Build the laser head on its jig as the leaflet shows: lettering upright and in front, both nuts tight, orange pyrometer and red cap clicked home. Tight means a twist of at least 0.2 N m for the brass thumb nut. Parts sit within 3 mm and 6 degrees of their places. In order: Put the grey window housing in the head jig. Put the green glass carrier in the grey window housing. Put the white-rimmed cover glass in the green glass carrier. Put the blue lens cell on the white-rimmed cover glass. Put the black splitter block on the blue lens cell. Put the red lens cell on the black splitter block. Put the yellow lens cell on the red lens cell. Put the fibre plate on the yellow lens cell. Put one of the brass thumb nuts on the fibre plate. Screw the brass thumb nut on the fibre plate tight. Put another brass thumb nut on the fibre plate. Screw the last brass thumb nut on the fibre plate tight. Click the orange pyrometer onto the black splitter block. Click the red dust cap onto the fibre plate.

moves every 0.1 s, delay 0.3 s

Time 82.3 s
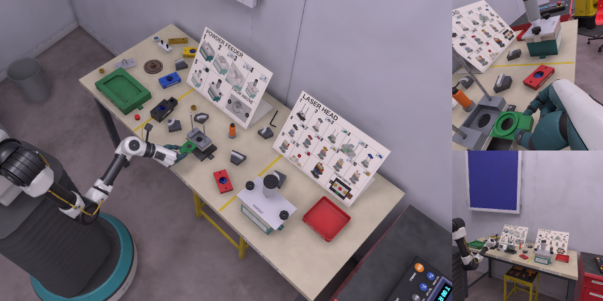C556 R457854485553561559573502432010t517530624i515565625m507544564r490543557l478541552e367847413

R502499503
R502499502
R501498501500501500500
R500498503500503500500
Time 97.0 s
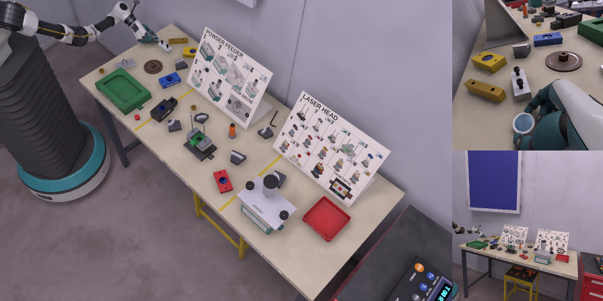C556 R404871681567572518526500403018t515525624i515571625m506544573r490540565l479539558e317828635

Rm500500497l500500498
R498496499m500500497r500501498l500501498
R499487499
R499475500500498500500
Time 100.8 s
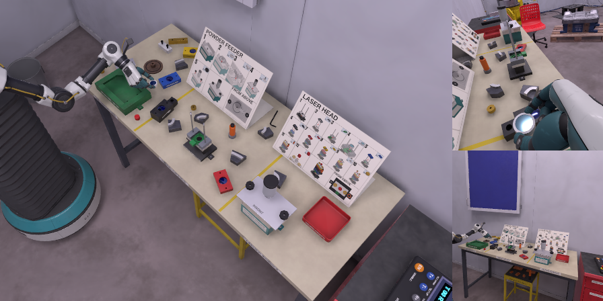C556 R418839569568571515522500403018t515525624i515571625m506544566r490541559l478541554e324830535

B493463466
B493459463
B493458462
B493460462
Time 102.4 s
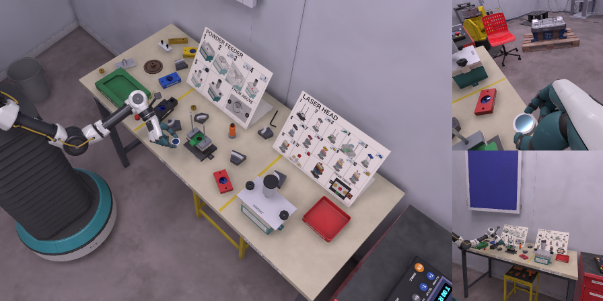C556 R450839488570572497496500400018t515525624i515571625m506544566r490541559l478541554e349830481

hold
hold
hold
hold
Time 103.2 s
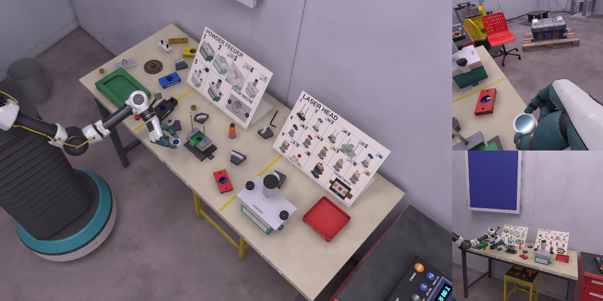C556 R450840488569572497495500400018t515525624i515571625m506544566r490541559l478541554e350830481

R508494501500480500500
R508497502500480500500
R508498502500480499500
R508500502500480499500
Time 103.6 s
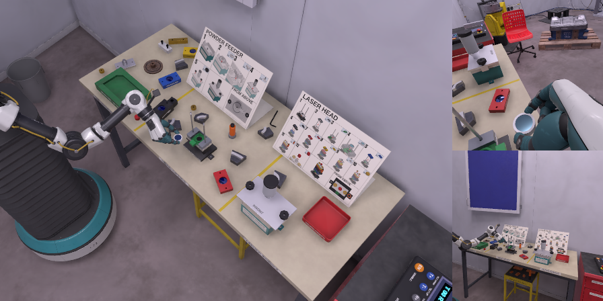C556 R454832488568572512518500402018t515525624i515571625m506544566r490541559l478541554e351829471

R508506502500480500500
R508511502501480500500
R507514502501482500500
R507513501500484500500
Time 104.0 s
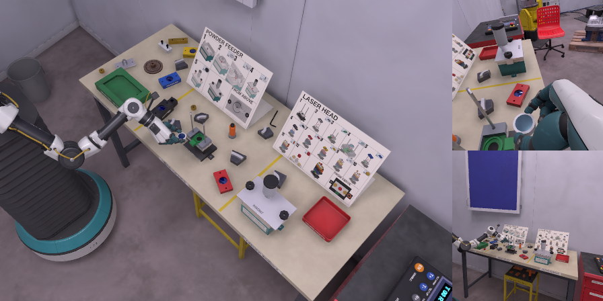C556 R457833490563572529541500409018t515525624i515571625m506544566r490541559l478541554e351827461

R506511501500486500500
R504509501500489499500
R501504501500494499500
hold
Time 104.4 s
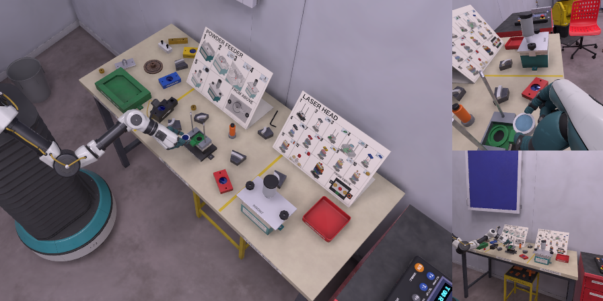C556 R460838491554572544563500422018t515525624i515571625m506544566r490541559l478541554e350825451

R499498500
hold
hold
R507503508
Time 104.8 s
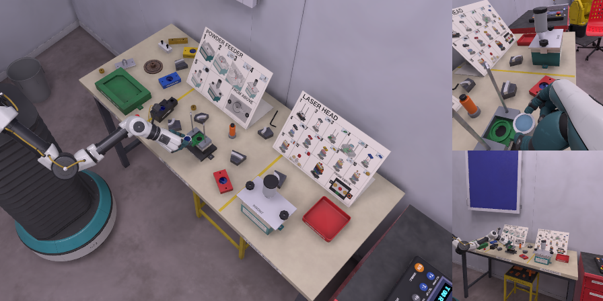C556 R462841491549572549571500429018t515525624i515571625m506544566r490541559l478541554e350824448

R515508516
R519511522
R519511521
R516511518
R512510514
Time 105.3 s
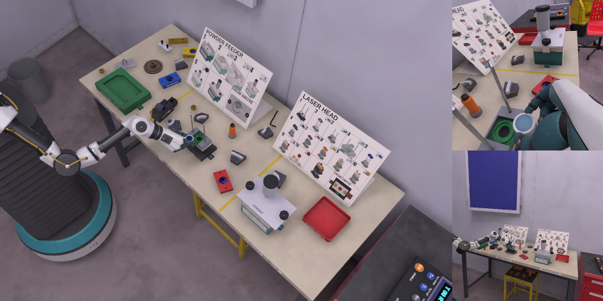C556 R465843494549572549571500429018t515525624i515571625m506544566r490541559l478541554e351825455

R507509508
R503508504
R500504502
hold
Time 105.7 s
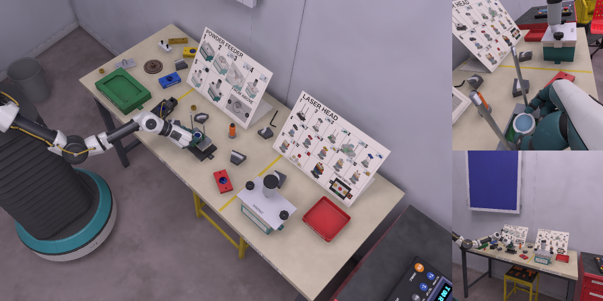C556 R472849502549572549571500429018t515525624i515571625m506544566r490541559l478541554e354825471

hold
hold
Rt500503500i501497500
Rt501500500i500501500
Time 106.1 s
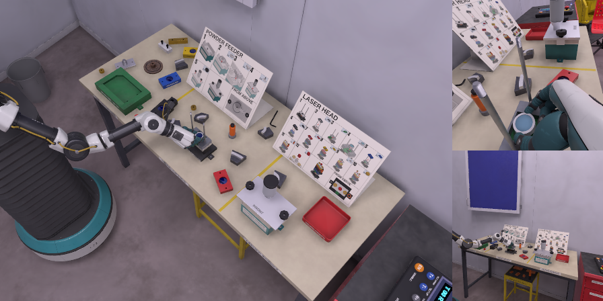C556 R473850503550572549571500429018t515525624i515571625m506544566r490541559l478541554e354825472

Rt500498500i500502500
Rt500495500i500504500
hold
hold
Ri499504500
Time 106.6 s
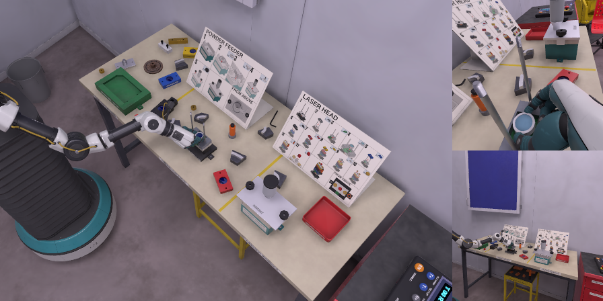C556 R473850503550572549571500429018t516525624i515572626m506544566r490541559l478541554e354825472

Rt499496500i499505500
Rt499495500
Rt498495500i499506500
Rt498494500
Ri499507500
Rt499494501
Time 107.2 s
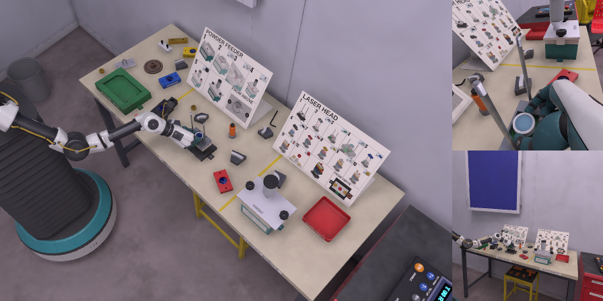C556 R473850503550572549570500429020t516523624i515573625m506544566r490541559l478541554e354825472

Rt499494501i500507500
Rt499494501
Ri500506501
Rt499493501i500506501
hold
Ri500507501
Rt499493500
hold
R498498500t499492500i500507500
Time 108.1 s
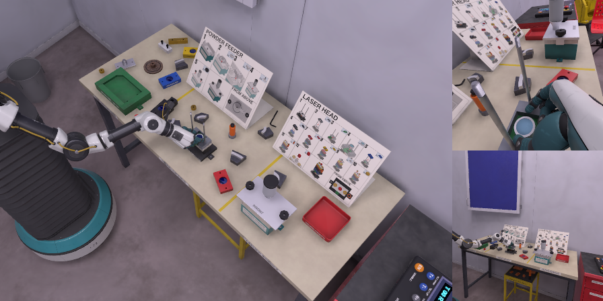C556 R473850502550572549570500429023t515521624i515575626m506544566r490541559l478541554e354825472

R492494493
R484487485
R476477477
R471468475500499500500t500502500i500496500m500499503r500500502l500500502
R472459486500493501500t501505500i500494500m500499505r500499504
R476453501498487502500i500494500m500500506r500499505
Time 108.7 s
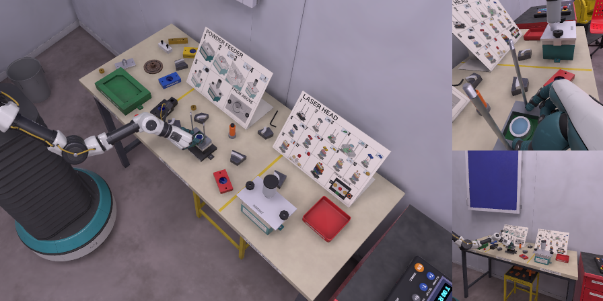C556 R469848499550572549570500429033t514514624i515581626m506545566r490541559l478541554e352826461

R481450514497483503500m500500505r500499504l501498503
R484451520497481503500l501498503
R485450523497480502500r500500502
R485450523496480502500l500500502
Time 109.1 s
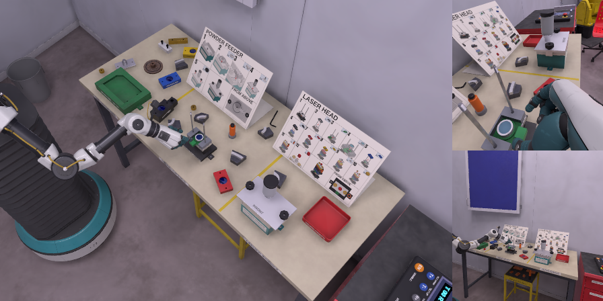C556 R460834494545572552576500435027t515518624i515576626m506544571r490540563l478541556e351821445

R485451522496481502500
R486451522496481502500
R486450522496480501500
R486451523496480501500
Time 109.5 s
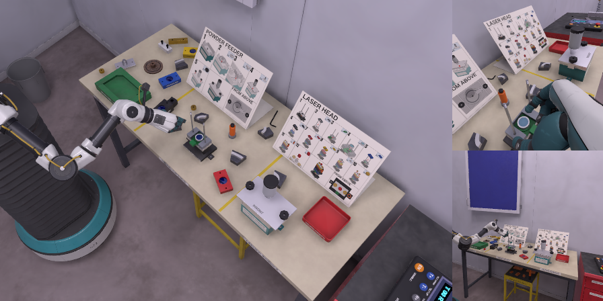C556 R453816502528576558590500457025t515519624i515576626m506543574r490540566l479539559e357809438

R485454523496481501500
R485458523496481501500
R485470523496480500500
R486483523496480500500
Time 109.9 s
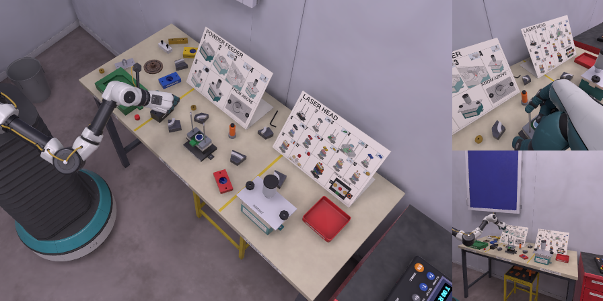C556 R447797511511580559598500482025t515519624i515576626m506543574r490540566l478539559e363803444

R485493523496481499500
R485496523496481499500
R484498523496481499500
R484498523496481499500
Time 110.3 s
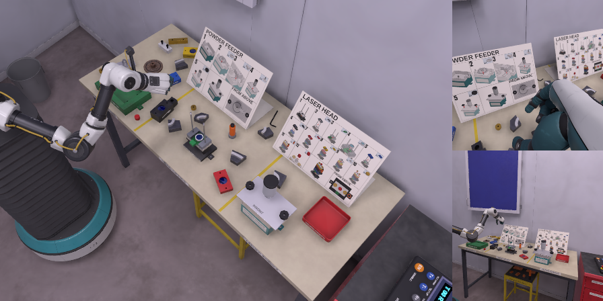C556 R441785520494583555600500510025t515519624i515576626m506543574r490540566l478539559e369801458

R484498523496481498500
R485497523497481498500
R486497522497482498500
R486498519497484498500
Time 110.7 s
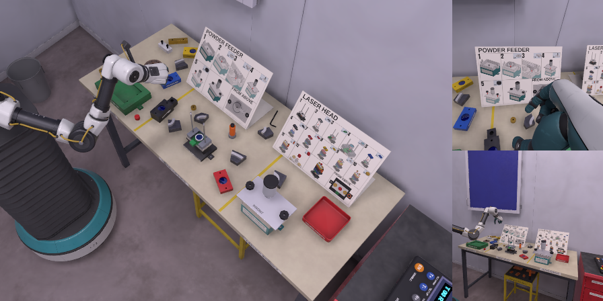C556 R435785529482587547594500535025t515519624i515576626m506543574r490540566l478539559e371801468

R488498516497487498500
R490498513498489499500
R493497508
hold
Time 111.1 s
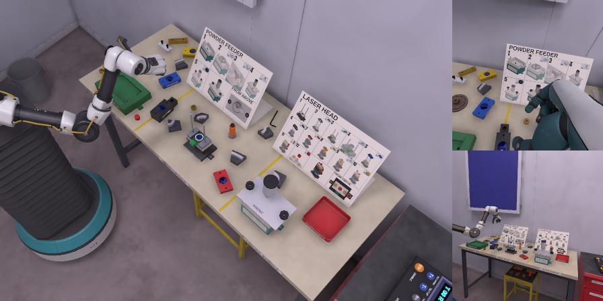C556 R428785538473589536580500560025t515519624i515576626m506543574r490540566l478539559e372799480

R498498500
hold
hold
Rt500499500i500501500m500500501
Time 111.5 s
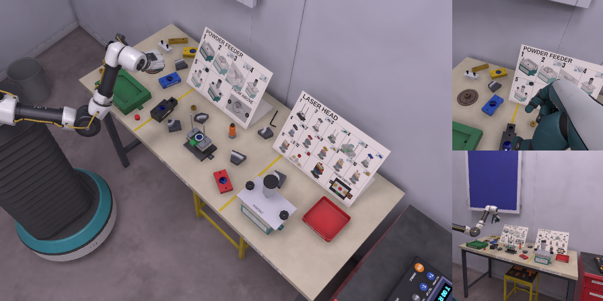C556 R427785541471590533576501565025t515519624i515576626m506543574r490540566l478539559e372798483

Rt500493501i501508501m500501509
Rt500482501i502519501m498514535
Rt500475500i506525499m498537548
Rt500476498i506522497m500558540
Rt500484497i507513497m502545518
Rm502530503
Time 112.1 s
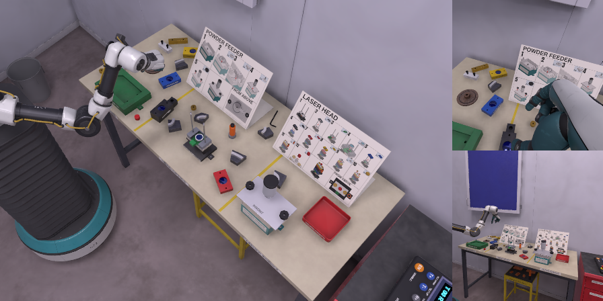C556 R427785541471590533576501565045t515508626i516589627m505547596r490540566l478539559e372798483

Rm501512499
Rt500499500m500507500
hold
hold
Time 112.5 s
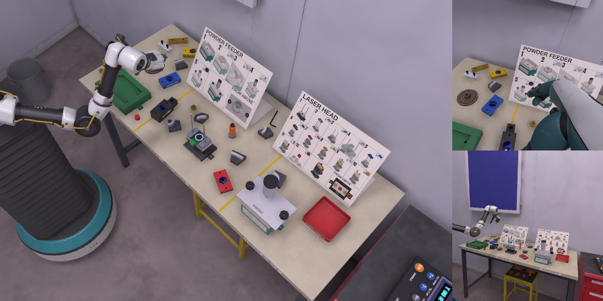C556 R427785540471590533576500565096t515489623i523606624m506599625r490540566l478539559e372798483

hold
hold
B502497502
B507490508
B514479517
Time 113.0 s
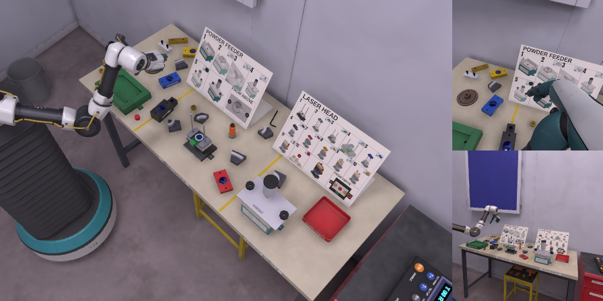C556 R427785540471590533576500565096t515488623i524606624m506606625r490540566l478539559e372798483

R503501500500499500500 B522468525
B528460532
B533454537
B535451540
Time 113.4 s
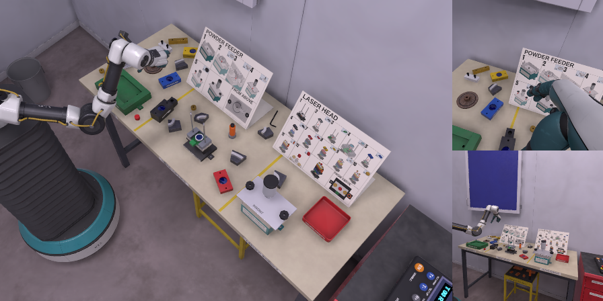C556 R433784546470590532572500569096t515488623i524606624m506606625r490540566l478539559e383798486

B535450541
B535451540
B532456536
B526463530
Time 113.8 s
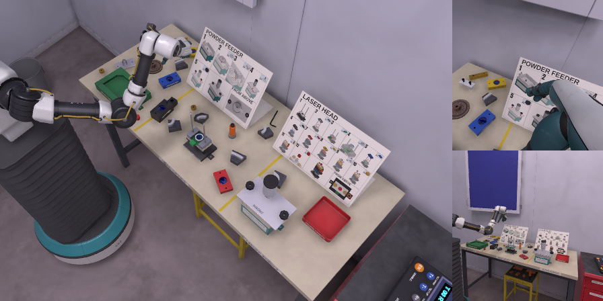C556 R455785562466590528563500577096t515488623i524606624m506606625r490540566l478539559e410798497

B521470525
R496496498 B513481516
B506492507
hold
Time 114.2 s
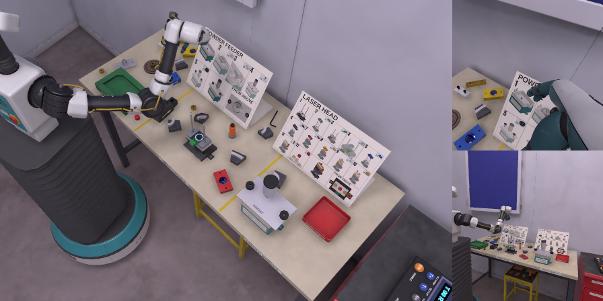C556 R468785577464590524556500583096t515488623i524606624m506606625r490540566l478539559e427799506

hold
hold
hold
hold
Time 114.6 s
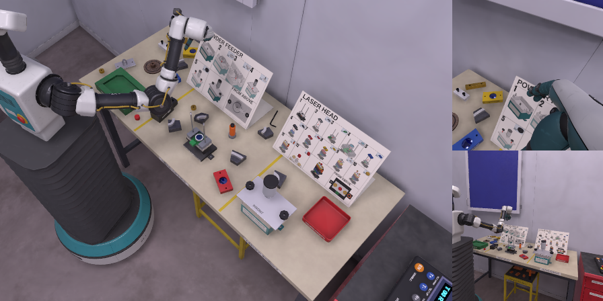C556 R469784580464590524554500584096t515488623i524606624m506606625r490540566l478539559e433799509

hold
hold
hold
hold
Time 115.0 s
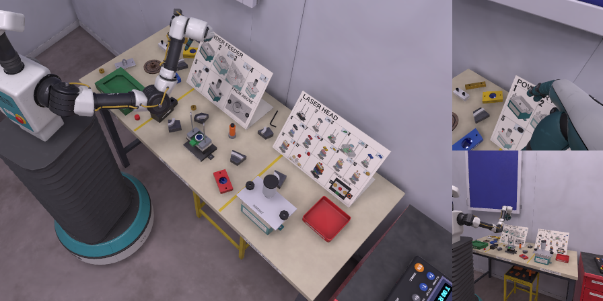C556 R470785580463590524555500584096t515488623i524606624m506606625r490540566l478539559e433798509

hold
R494498505500494499500t500504501i500494501m500495500
R489497511499488497500t500512501i500484501m500488500
R485497515498484496500t500513501i500484501m500488500
